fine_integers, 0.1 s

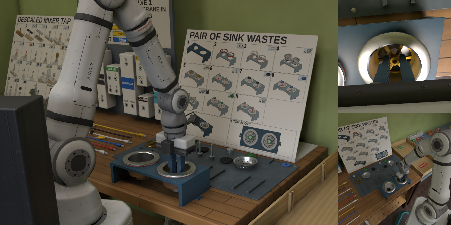R 355 -184 55, 1 0 -100, -40 -92 0, 17. Camera -828 -525 618, 92 27 -29, 27 -96 -5
35452,-18406,5476,-30758,6385,-98,1738

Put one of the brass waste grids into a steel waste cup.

35372,-18467,4609,-30759,6388,-110,1161
